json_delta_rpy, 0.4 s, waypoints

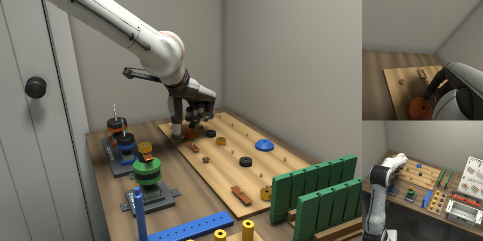R 713 -73 869, 1 1 -100, 96 27 1, 28, tips 24 32 157, 23 101 159, 9 64 91, -14 60 81, -31 59 74. Camera 155 -610 1228, 65 66 -38, 69 -72 -5

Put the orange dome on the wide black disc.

{"arm": {"position": {"x": -0.1, "y": 0.3, "z": 8.4}, "grip": 0.10, "thumb": {"thumb_x": 0.6, "thumb_y": 7.5, "thumb_z": -2.3}, "index": {"index_x": 1.1, "index_y": -7.5, "index_z": -2.4}, "middle": {"middle_x": 0.0, "middle_y": 0.6, "middle_z": -1.4}, "ring": {"ring_x": -1.0, "ring_y": 0.8, "ring_z": -1.7}, "little": {"little_x": 0.6, "little_y": -0.2, "little_z": -0.1}}}
